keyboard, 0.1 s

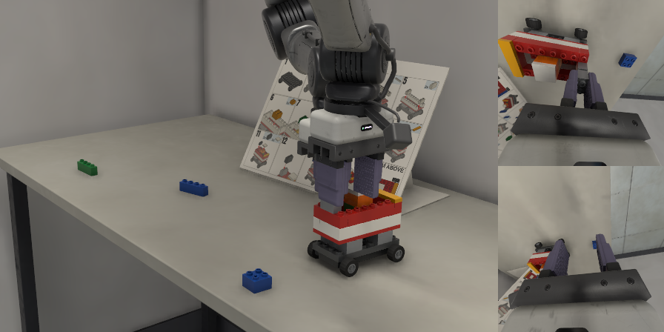R 128 299 877, 0 100 0, -83 0 -55, 48. L 127 351 1051, 0 100 0, -84 0 -55, 15. Base. Camera 488, 0 29 96, 100 0 0

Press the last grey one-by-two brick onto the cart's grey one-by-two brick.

L> x15
